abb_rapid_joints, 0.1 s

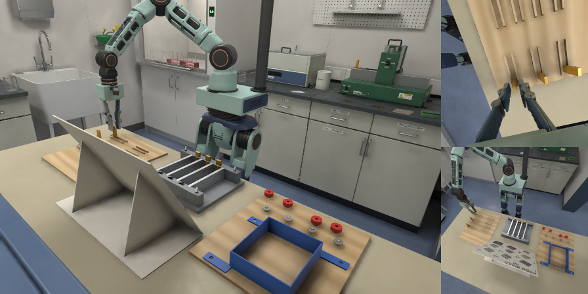R joints 67 50 43 104 -46 46 -90, 437 -277 73, 0 1 -100, 100 0 0, 22. Torso joints 439. Base. Camera 1093 862 521, -71 -58 -40, -64 77 3
MoveAbsJ [66.7,49.7,43.4,103.7,-46.0,46.0,-89.5], vmax, fine, tool0;
g_MoveTo 22.1;
Set_torso [439.1];
Set_base [0.0,0.0,0.0];

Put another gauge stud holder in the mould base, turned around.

g_MoveTo 0.2;
Set_base [-0.2,0.0,0.0];
